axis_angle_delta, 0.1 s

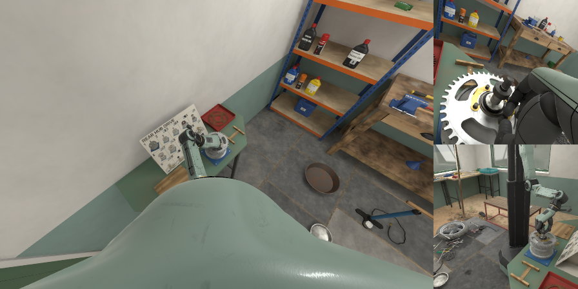R 618 -9 140, 15 -6 -99, 15 -98 8, 0, tips 22 41 129, 25 68 131, 8 53 89, -13 49 79. Base. Head -3 58. Camera 98 -5 992, 53 -3 -85, -5 -100 0

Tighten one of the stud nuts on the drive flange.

position: 0.1 0.2 0.0; rotation: 0.00 0.00 -1.00 15.8; gripper: 0.0; thumb: 0.1 0.6 -0.2; index: 0.1 -0.5 -0.3; middle: 0.0 0.0 -0.4; ring: 0.0 0.0 -0.3
base: 0.0 0.0 0.0
